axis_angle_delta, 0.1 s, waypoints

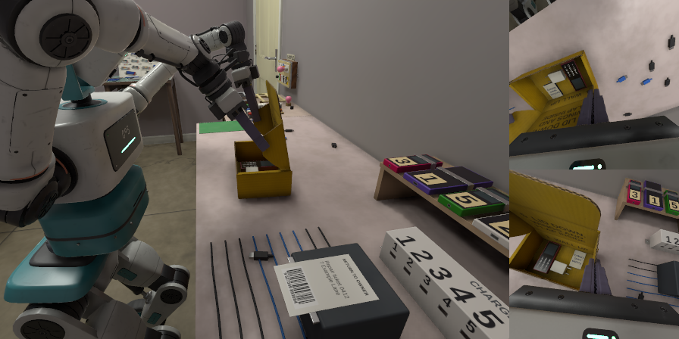R 483 -26 160, 57 7 -82, 18 -98 3, 2. L 494 214 162, 28 -2 -96, 20 98 4, 2. Camera 405 -637 405, 8 89 -46, 100 -10 -1

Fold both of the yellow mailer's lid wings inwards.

right position: -0.5 1.7 -0.5; rotation: 0.21 -0.18 -0.96 16.7; gripper: 0.0
left position: -0.5 -1.4 -0.4; rotation: -0.22 -0.18 0.96 17.3; gripper: 0.0
